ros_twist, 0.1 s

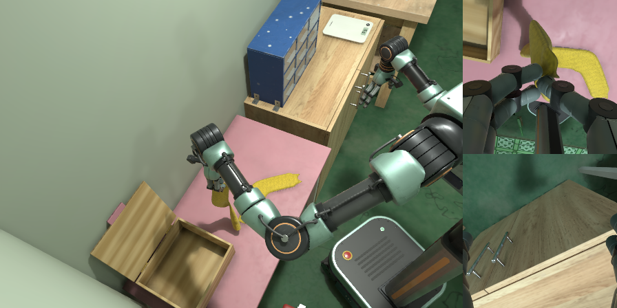R 476 -199 130, 0 0 -100, 0 100 0, 126, tips 0 -75 146, 12 74 147, -12 74 147. L 435 557 283, -1 0 -100, 61 -79 0, 0, tips 0 6 143, 12 -6 145, -12 -6 145. Base. Camera -74 718 1246, 50 -22 -84, -54 -83 -11

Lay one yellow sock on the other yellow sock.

right_twist: {linear: {x: 0.000, y: 0.000, z: 0.000}, angular: {x: 0.00, y: 0.00, z: 0.00}}
right_gripper: {position: 0.126}
right_thumb: {thumb_x: 0.000, thumb_y: 0.000, thumb_z: 0.000}
right_index: {index_x: 0.000, index_y: 0.000, index_z: 0.000}
right_middle: {middle_x: 0.000, middle_y: 0.000, middle_z: 0.000}
left_twist: {linear: {x: 0.024, y: -0.079, z: -0.087}, angular: {x: 0.08, y: 0.01, z: -0.19}}
left_gripper: {position: 0.000}
left_thumb: {thumb_x: 0.000, thumb_y: 0.000, thumb_z: 0.000}
left_index: {index_x: 0.000, index_y: 0.000, index_z: 0.000}
left_middle: {middle_x: 0.000, middle_y: 0.000, middle_z: 0.000}
cmd_vel: {linear: {x: 0.000, y: 0.000}, angular: {z: 0.00}}
